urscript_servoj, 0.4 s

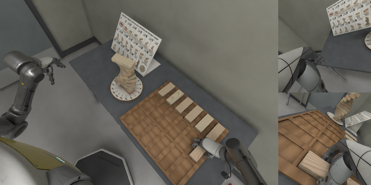R joints 11 81 -44 89 127 -42 -85, 421 -547 751, -1 0 -100, 47 88 0, 48, tips 13 18 134, 25 83 135, 7 83 136, -11 43 71. L joints 6 23 -6 140 8 -109 33, 476 335 949, -1 0 -100, -97 -26 1, 104, tips 9 10 133, 25 -112 135, 6 -113 135, -11 -113 131. Torso joints 768. Base. Camera 175 -276 1587, 48 19 -86, 37 -93 1
servoj([0.1848, 1.4204, -0.7732, 1.5510, 2.2183, -0.7379, -1.4767]) # right
rq_move(136) # right
set_thumb([0.013, 0.018, 0.134]) # right
set_index([0.025, 0.083, 0.135]) # right
set_middle([0.007, 0.083, 0.136]) # right
set_ring([-0.011, 0.043, 0.071]) # right
servoj([0.1037, 0.3977, -0.1001, 2.4441, 0.1327, -1.9067, 0.5678]) # left
rq_move(0) # left
set_thumb([0.009, 0.010, 0.133]) # left
set_index([0.025, -0.112, 0.135]) # left
set_middle([0.006, -0.113, 0.135]) # left
set_ring([-0.011, -0.113, 0.131]) # left
set_torso([0.768])
set_base([0.000, 0.000, 0.0000])

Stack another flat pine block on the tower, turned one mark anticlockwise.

servoj([0.1780, 1.4484, -0.7608, 1.5836, 2.2192, -0.7343, -1.4567]) # right
rq_move(182) # right
set_thumb([0.015, 0.048, 0.127]) # right
set_index([0.024, 0.068, 0.133]) # right
set_middle([0.007, 0.068, 0.131]) # right
set_ring([-0.011, 0.044, 0.069]) # right
servoj([0.1011, 0.3974, -0.1003, 2.4432, 0.1319, -1.9035, 0.5672]) # left
set_base([0.000, 0.000, 0.0001])
